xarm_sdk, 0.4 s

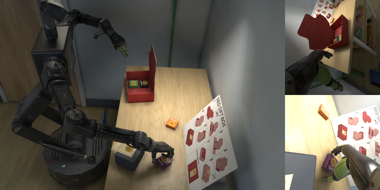R 560 -562 802, 18 -28 -94, 88 47 3, 82, tips 15 -2 125, 24 95 126, 6 95 126, -10 40 66, -21 39 60. L 394 274 918, 29 16 -94, -57 82 -3, 96, tips 15 12 123, 24 -106 124, 7 -106 125, -10 -40 66, -21 -39 60. Base. Camera 360 -1264 1888, 9 74 -67, 99 -11 2
right.set_servo_cartesian([559.9, -561.6, 802.0, 178.2, 19.4, 117.6])
right.set_gripper_position(724)
right.move_thumb(14.9, -1.6, 124.8)
right.move_index(24.0, 95.5, 125.6)
right.move_middle(6.1, 95.0, 125.6)
right.move_ring(-9.6, 40.2, 65.8)
right.move_little(-20.9, 38.6, 59.8)
left.set_servo_cartesian([394.0, 273.9, 918.2, -177.9, 19.4, -144.8])
left.set_gripper_position(850)
left.move_thumb(15.1, 12.2, 122.8)
left.move_index(23.6, -105.5, 124.3)
left.move_middle(6.6, -106.1, 125.1)
left.move_ring(-9.8, -40.1, 65.6)
left.move_little(-21.1, -39.3, 59.6)
base.move(0.0, 0.0, 0.0)

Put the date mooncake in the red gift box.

right.set_servo_cartesian([560.0, -561.8, 801.1, 178.2, 19.4, 117.7])
right.set_gripper_position(659)
right.move_thumb(14.9, 1.4, 124.8)
right.move_index(24.0, 91.5, 125.6)
right.move_middle(6.1, 90.0, 125.6)
right.move_little(-20.7, 38.6, 59.8)
left.set_servo_cartesian([393.8, 274.0, 918.2, -177.8, 19.3, -144.8])
left.move_thumb(15.0, 12.5, 122.8)
left.move_index(23.4, -105.4, 124.2)
left.move_middle(6.5, -105.9, 125.0)
left.move_ring(-9.9, -40.6, 65.1)
left.move_little(-20.8, -39.4, 59.6)
base.move(-0.1, 0.0, 0.0)
